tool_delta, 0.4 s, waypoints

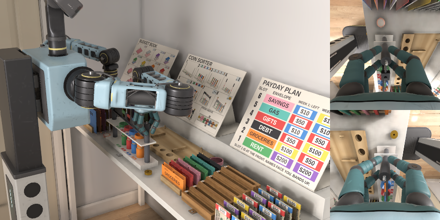R -69 631 1540, 4 100 1, -85 4 -53, 10, tips 19 -13 131, 19 13 131, -19 14 131, -19 -14 131. L -229 616 1796, 4 100 1, 85 -4 52, 12, tips 19 14 131, 19 -14 131, -19 -13 131, -19 14 131. Base. Camera 788, 0 34 94, 100 0 0

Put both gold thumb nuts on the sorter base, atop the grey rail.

R515505447500500497511t500494500i500506500m500506500r500494500 L528514451500500496511t500506500i500494500m500494500r500506500 B500500500
